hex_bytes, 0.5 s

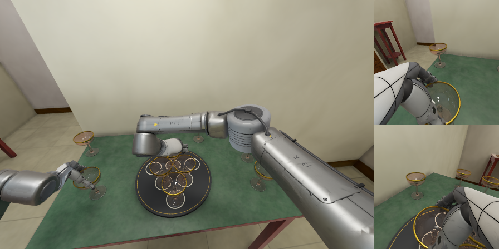R -73 524 498, -13 88 46, 95 -2 31, 92, tips 10 -4 134, 25 106 137, 7 103 136, -11 102 131. L -415 534 355, 29 90 34, 76 0 -65, 99, tips 9 9 133, 24 -107 136, 6 -105 135, -11 -106 131. Base. Camera 659, 0 60 80, 100 0 0

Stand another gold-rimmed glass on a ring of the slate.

8028028058008008000007EF7A97F680383F7EE80087B8017FF87C8017FF7FD80580080080018B7FE7C381180581B8097FF84D8028018407FF800800800
